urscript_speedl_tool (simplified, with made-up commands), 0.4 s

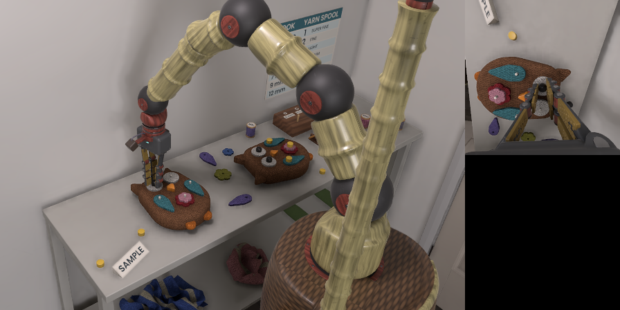R -160 999 1220, 0 100 0, -77 0 63, 18. Base. Camera 1085, 4 59 81, 100 -7 0

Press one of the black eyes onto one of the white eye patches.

speedl(in_tool([0.000, -0.001, -0.001, 0.00, 0.00, 0.00]), a=5)
rq_move(190)
set_base([0.000, 0.000, 0.000])
